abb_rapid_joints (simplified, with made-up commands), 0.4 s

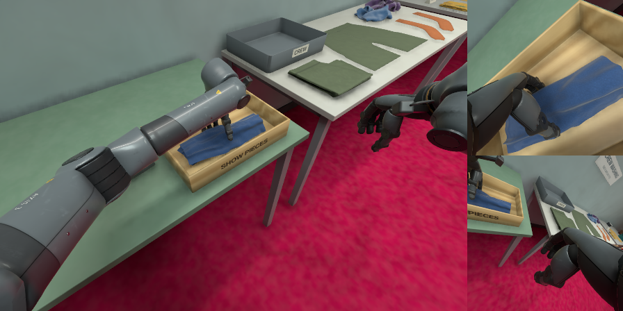R joints -9 93 14 137 69 -66 50, 490 -315 191, 0 1 -100, 100 0 0, 40, tips 17 18 124, 26 75 125, 6 75 124, -15 75 121. L joints 62 20 -51 68 44 -95 88, 667 41 39, -28 -23 -93, -73 -58 37, 77, tips 17 0 124, 28 -94 125, 6 -93 124, -17 -94 121. Torso joints 584. Base. Head 0 49. Camera 128 0 536, 66 0 -75, 0 -100 0
T_ROB_R: MoveAbsJ [-9.4,93.0,14.3,136.7,68.8,-65.5,50.4], v10, fine, tool0;
T_ROB_R: g_MoveTo 40.0;
T_ROB_R: Set_thumb [16.7,18.4,123.7];
T_ROB_R: Set_index [26.1,74.8,124.9];
T_ROB_R: Set_middle [5.6,74.9,124.4];
T_ROB_R: Set_ring [-15.1,75.1,121.4];
T_ROB_L: MoveAbsJ [62.4,19.7,-51.0,67.6,43.8,-95.2,87.7], v10, fine, tool0;
T_ROB_L: g_MoveTo 76.7;
T_ROB_L: Set_thumb [16.6,-0.2,123.6];
T_ROB_L: Set_index [27.9,-94.3,124.6];
T_ROB_L: Set_middle [5.6,-92.7,124.4];
T_ROB_L: Set_ring [-16.8,-93.5,121.1];
Set_torso [584.2];
Set_base [0.0,0.0,0.0];
Set_head [0.1,48.7];

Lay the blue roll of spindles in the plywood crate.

T_ROB_R: g_MoveTo 39.8;
T_ROB_R: Set_thumb [16.8,18.3,123.7];
T_ROB_R: Set_index [26.4,74.6,124.9];
T_ROB_R: Set_middle [5.6,74.8,124.4];
T_ROB_R: Set_ring [-14.6,75.0,121.3];
T_ROB_L: MoveAbsJ [62.5,20.1,-52.6,67.7,41.2,-94.2,88.3], v30, fine, tool0;
T_ROB_L: g_MoveTo 76.4;
T_ROB_L: Set_thumb [17.1,-0.1,123.4];
T_ROB_L: Set_index [28.1,-93.5,124.6];
T_ROB_L: Set_middle [5.6,-92.4,124.7];
T_ROB_L: Set_ring [-17.3,-93.6,121.2];
Set_head [0.2,48.6];
